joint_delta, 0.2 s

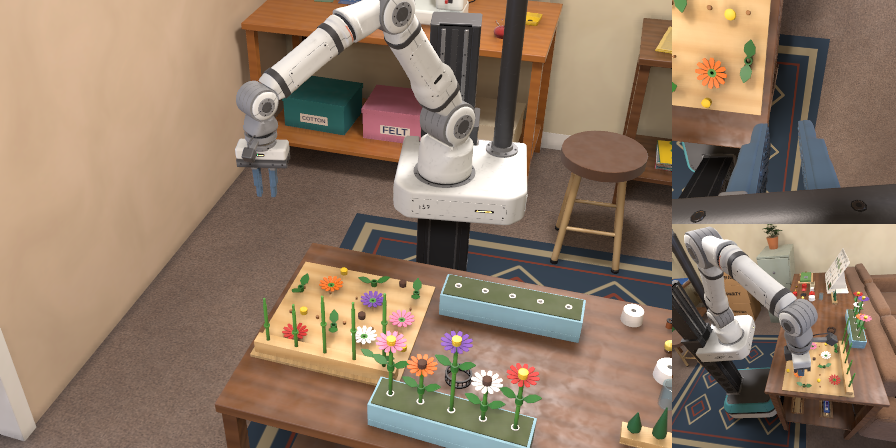R joints 43 25 88 0 67 -46, 470 -376 281, 0 1 -100, 6 -100 -1, 21. Torso joints 521. Base. Camera 1943 80 1279, -80 -16 -58, -18 98 -3

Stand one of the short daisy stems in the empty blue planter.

R470535463495501527500
